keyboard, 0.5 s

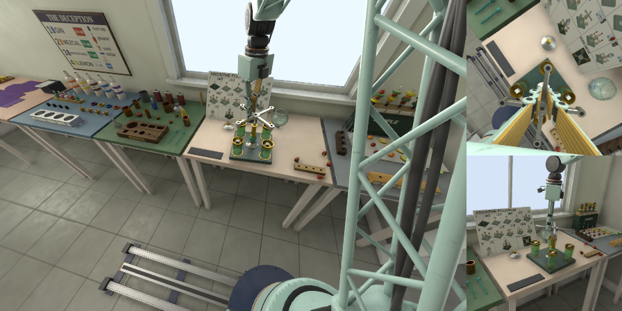R 87 424 674, 0 100 0, 81 0 59, 12. Base. Camera 659, 0 75 66, 100 0 0

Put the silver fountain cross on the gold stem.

> f22 w1 x6
